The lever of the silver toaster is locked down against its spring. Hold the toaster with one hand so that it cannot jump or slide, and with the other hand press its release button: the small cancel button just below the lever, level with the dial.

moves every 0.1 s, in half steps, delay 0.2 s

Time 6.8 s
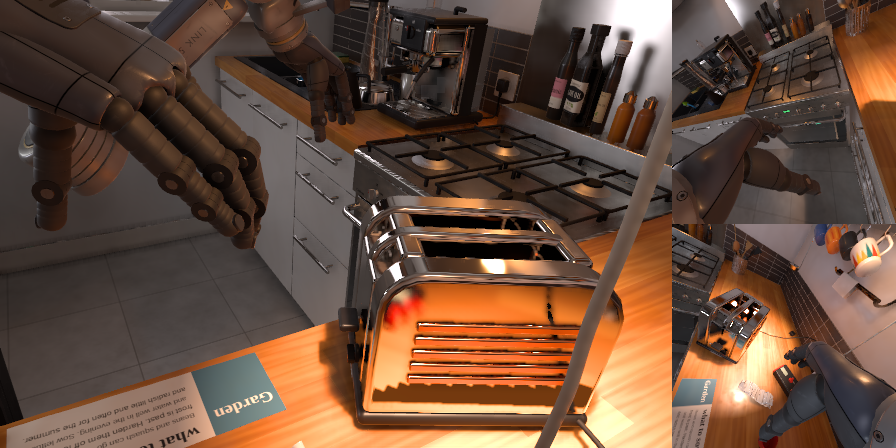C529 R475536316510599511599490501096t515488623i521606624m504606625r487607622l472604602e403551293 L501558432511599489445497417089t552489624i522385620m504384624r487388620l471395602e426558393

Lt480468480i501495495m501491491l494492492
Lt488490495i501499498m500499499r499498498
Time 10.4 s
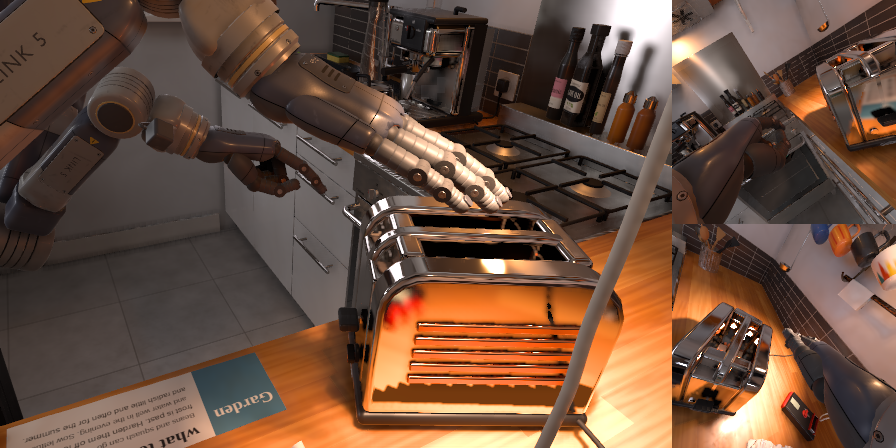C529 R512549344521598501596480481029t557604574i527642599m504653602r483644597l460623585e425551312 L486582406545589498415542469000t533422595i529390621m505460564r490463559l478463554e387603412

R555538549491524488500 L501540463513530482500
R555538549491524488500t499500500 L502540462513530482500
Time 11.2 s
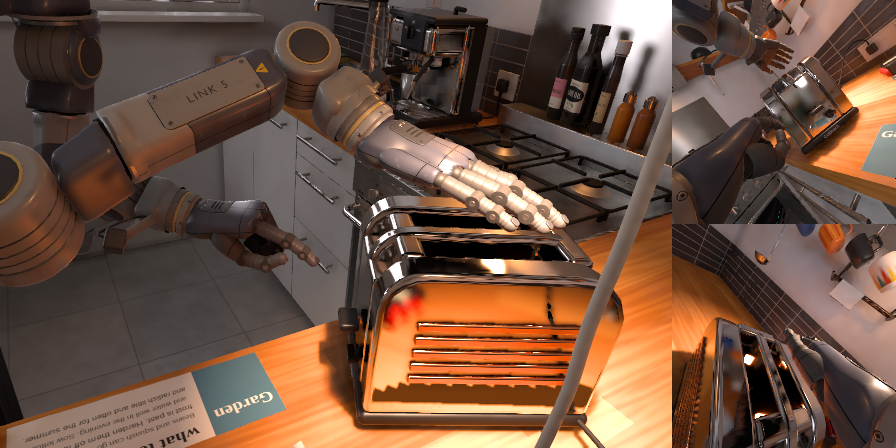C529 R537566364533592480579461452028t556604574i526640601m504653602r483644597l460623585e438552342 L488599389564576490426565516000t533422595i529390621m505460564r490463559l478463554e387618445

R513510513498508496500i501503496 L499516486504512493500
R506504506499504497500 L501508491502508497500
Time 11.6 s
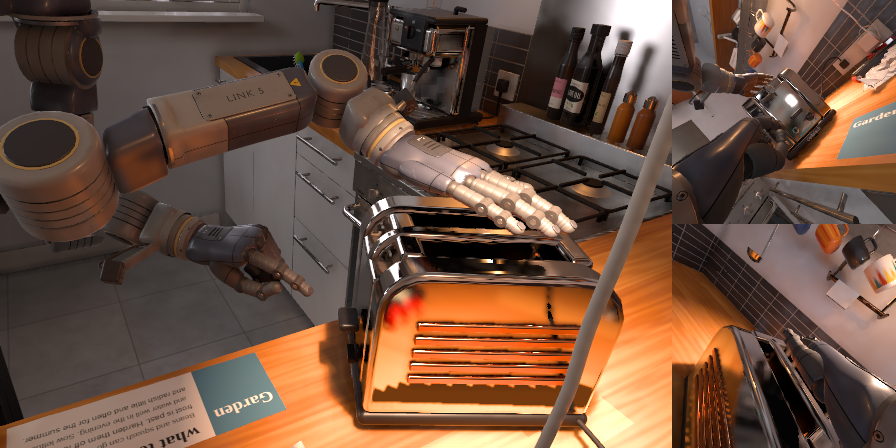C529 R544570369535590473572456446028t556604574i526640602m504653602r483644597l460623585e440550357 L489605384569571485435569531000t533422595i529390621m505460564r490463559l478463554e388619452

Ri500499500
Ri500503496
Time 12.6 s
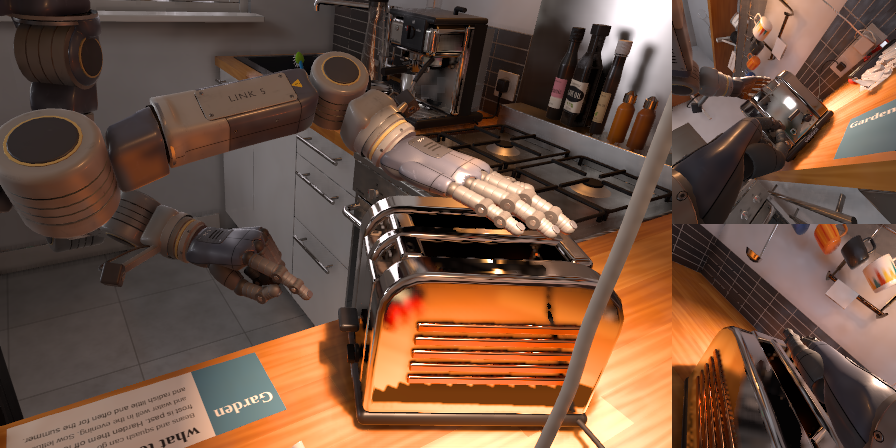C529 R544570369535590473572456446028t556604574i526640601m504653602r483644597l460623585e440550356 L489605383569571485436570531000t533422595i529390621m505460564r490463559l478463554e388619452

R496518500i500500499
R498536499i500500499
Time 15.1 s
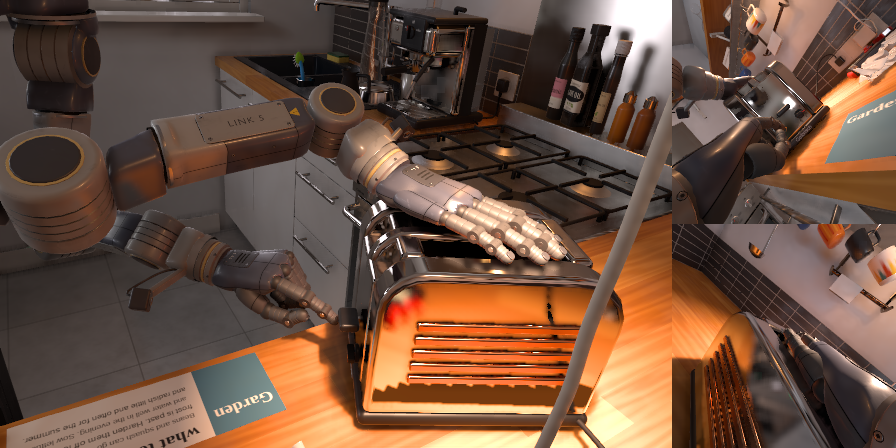C529 R544578370537589473571454446030t556604574i527644597m504654601r482646596l460623584e439555357 L499611379569571485435570531000t533422595i529390621m505460564r490463559l478463554e389618442

Rt499500501 L509500501
Rt497501500m502494506r501495505l501499501 L505500499
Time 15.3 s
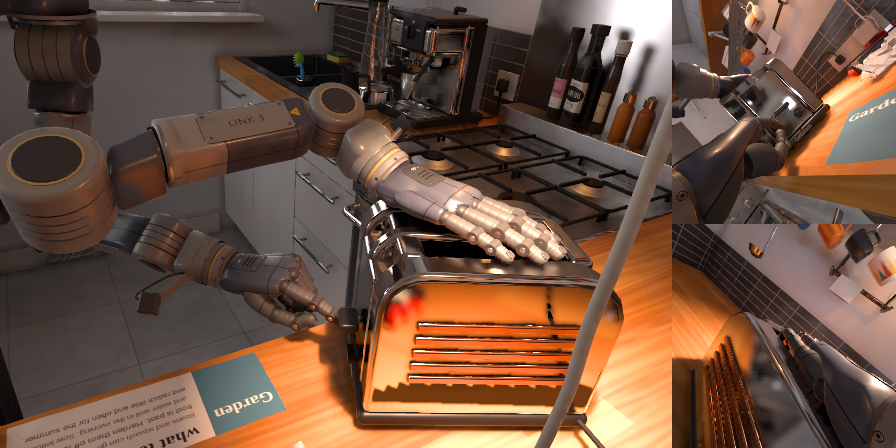C529 R544578370537589473571454446030t557604574i527644597m504654601r482646596l460623585e439555357 L501612379569571485436570531000t533422595i529390621m505460564r490463559l478463554e390618440

Rr502496504l501499502
Rr502495505 Li499499500
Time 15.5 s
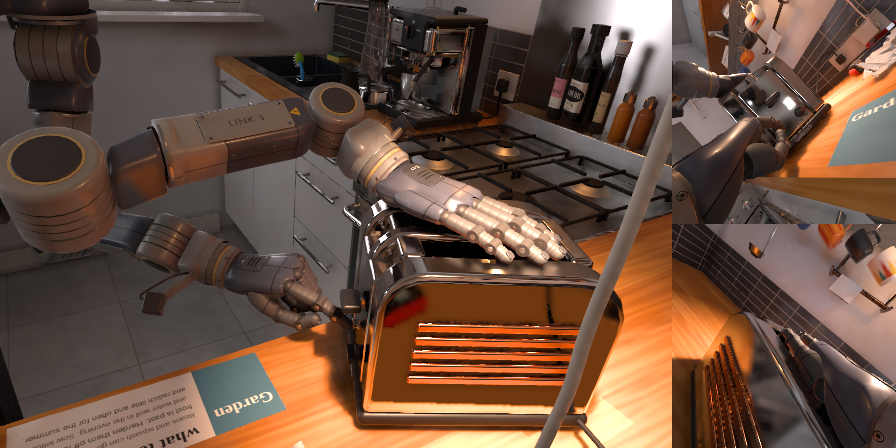C529 R544578370537589473571454446031t557603574i527644597m504654601r482646597l460623585e439555357 L502612379569571484436570531000t533422595i530391621m505460564r490463559l478463554e390617440

Rm501494507
hold
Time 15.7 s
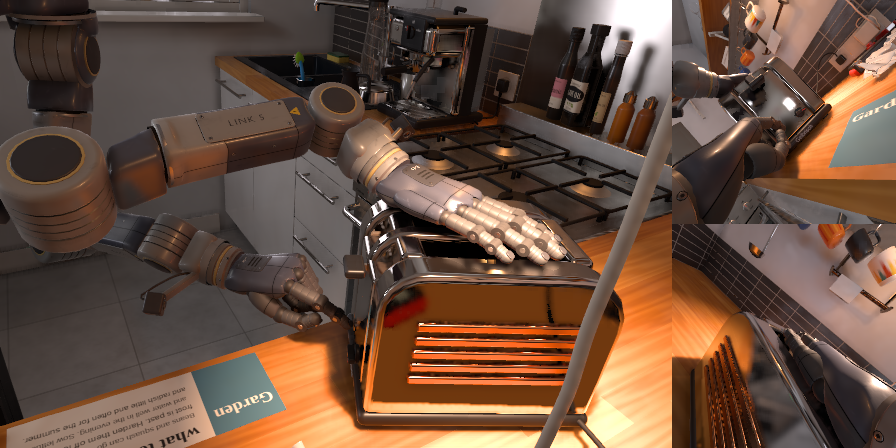C529 R544578370537589473571454446030t555604574i527644597m505654601r482645597l460623585e439555357 L502611379569570484436570531000t533422595i529391622m505460564r490463559l478463554e390617440

Rr500495505l499500500 Li499498499
Rl499499501 L495500501
R497522498t500499501 L486494501
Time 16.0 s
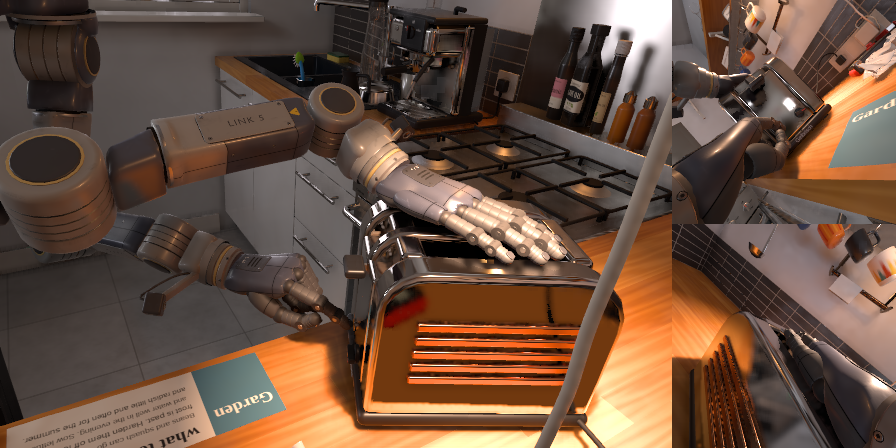C529 R544578370537589473571454446029t555604574i527644597m505654601r483645597l461623585e439555357 L502611379569570484436570531000t533422595i529391622m505460564r490463559l478463554e390617440

R497506498t501499501m500494507r500495506 L468486502e487504513
R492486498501500503500r500494506 L450478502
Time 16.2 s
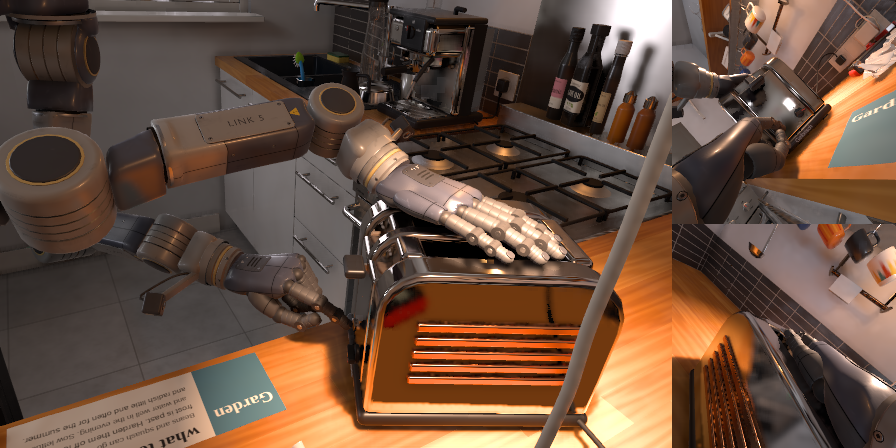C529 R544578370537589473571454446029t554604574i527644597m505654602r483645597l460623585e439555356 L501611379569570485436570531000t533422595i528390621m505460564r490463559l478463554e390618441

R479462499497500498500t501500500m500495505r500495506 L438466507i500501500
R462440498493500491500m499496504r500497503l500500499 L430456512
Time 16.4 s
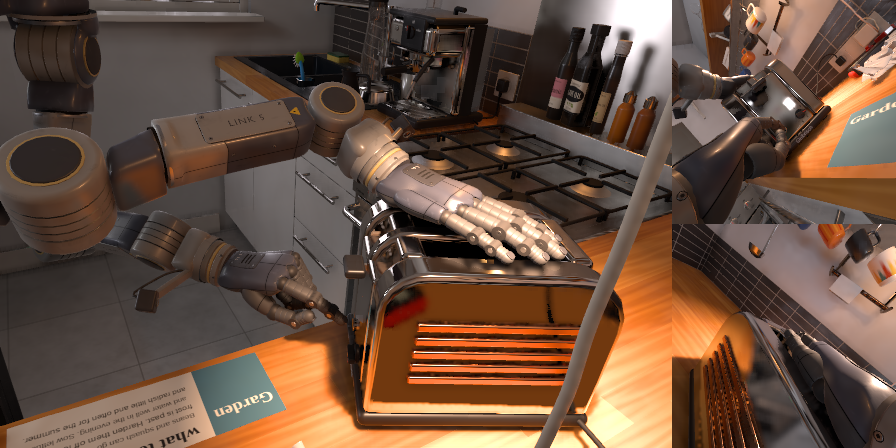C529 R544578369536589473571454446029t554604575i527644597m505653602r483644598l460623586e439555356 L499610379569571484436570531000t533422595i528390621m505460564r490463559l478463554e389618442

R438434498490500485500m499503497r500503497l500501499 L423450512
R423440496486500480500m499505495r499505495 L422450514
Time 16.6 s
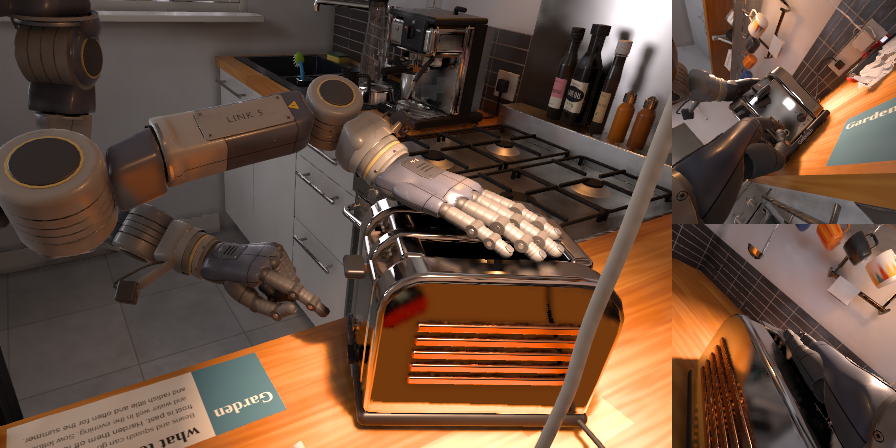C529 R543575369537589472571453447028t555604575i527644597m505649607r483640602l460622586e439554354 L493607380569571485436570531000t533422595i528390621m505460564r490463559l478463554e388619446

R419446496484500481500t501500500m500504495e488502439 L428454515
R425452497485500482500m500502497r500502497e489498452 L438458514
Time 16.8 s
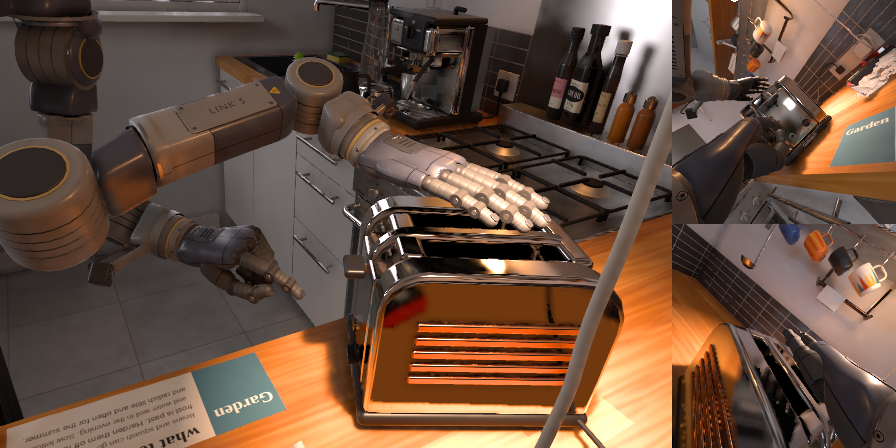C529 R537567369542585469568448449028t555604575i527644597m505649607r483640602l460622586e439555348 L485601381569570484436570531000t533422595i528391621m505460564r490463559l478463554e387620452

R445464498489500487500t501500500 L454470510
R466478498492502493500t498501500 L471482506
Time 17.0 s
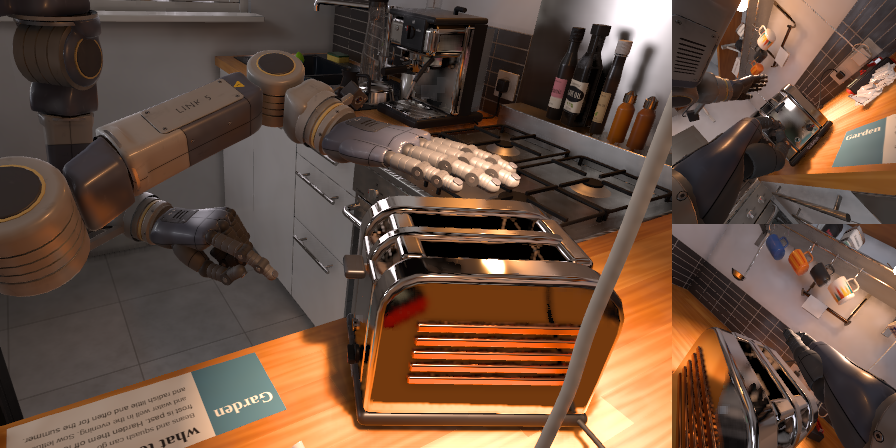C529 R528561368549579464564439452029t556604575i527644597m504652604r482644598l460623585e437556341 L477596383569570484436570531000t533422595i528391621m505460564r490463559l478463554e388620456

R484490500497502498500t499500500 L487492502
Rt498501500 L496498500
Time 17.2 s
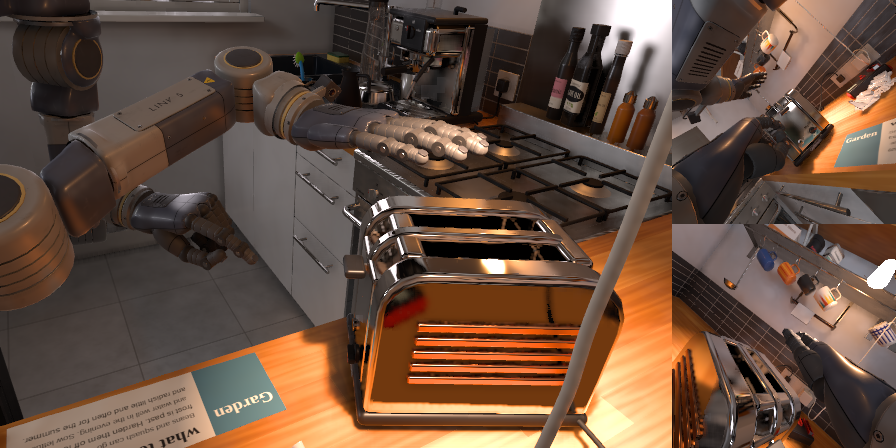C529 R522557368553575461560434455030t556604575i527644597m504653602r482644598l460623585e436556337 L471593384569571484436570531000t533422595i528391621m505460564r490463559l478463554e388620457

Rt500500499
Rt501500500
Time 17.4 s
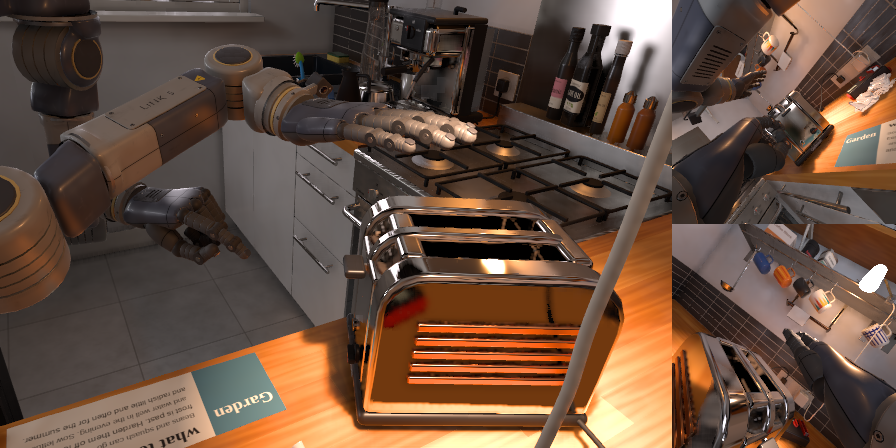C529 R521556368554574459559432456030t555604575i527644597m504653602r483644597l460623585e436556336 L470592384569571485436570531000t533422595i528391621m505460564r490463559l478463554e388620457

hold
hold
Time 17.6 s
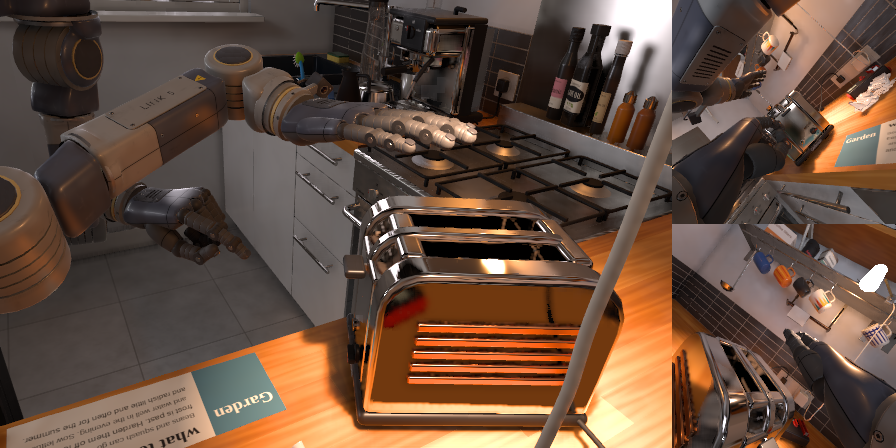C529 R521556368554574459559433455029t555604575i527644597m504653602r483644597l460623585e436556336 L470592384569571485436570531000t533422595i528391621m505460564r490463559l478463554e388620457

hold
hold
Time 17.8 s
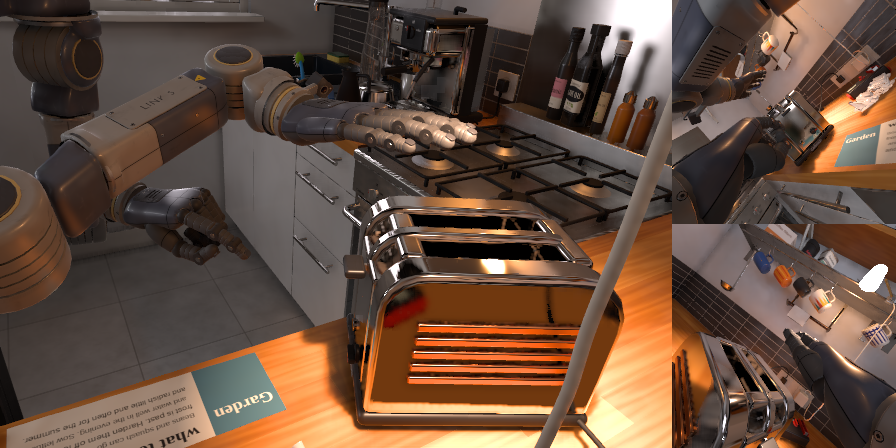C529 R521556368554574459559433455030t556604574i527644597m504653602r483644597l460623585e436556336 L470592384569571485436570531000t533422595i528391621m505460564r490463559l478463554e388620457

hold
hold
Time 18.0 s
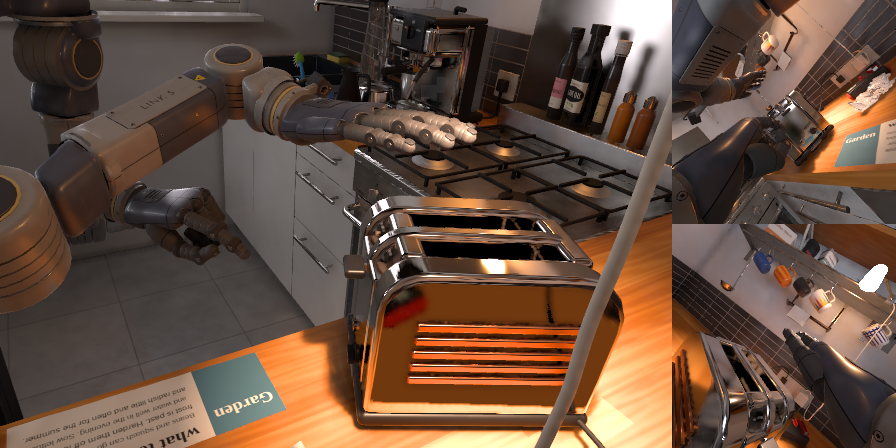C529 R521556368554574459559433455030t556604575i527644597m504653602r483644597l460623585e436556336 L470592384569571485436570531000t533422595i528391621m505460564r490463559l478463554e388620457

hold
hold
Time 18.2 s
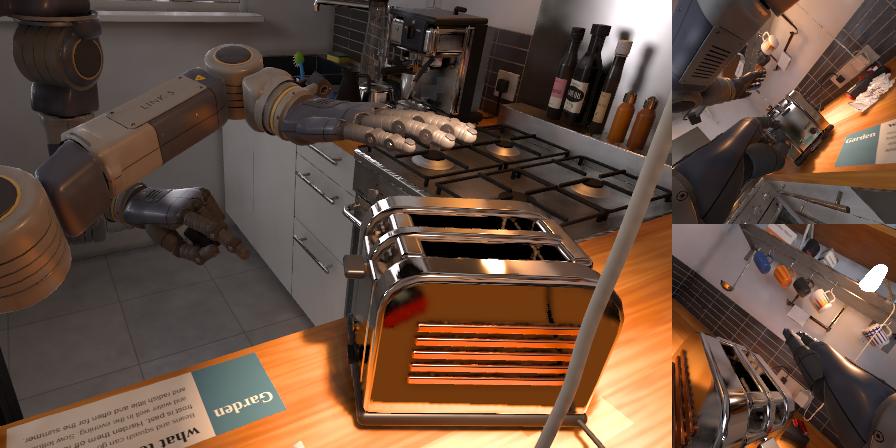C529 R521556368554574459559433455030t556604575i527644597m504653602r483644597l460623585e436556336 L470592384569571485436570531000t533422595i528391621m505460564r490463559l478463554e388620457

done
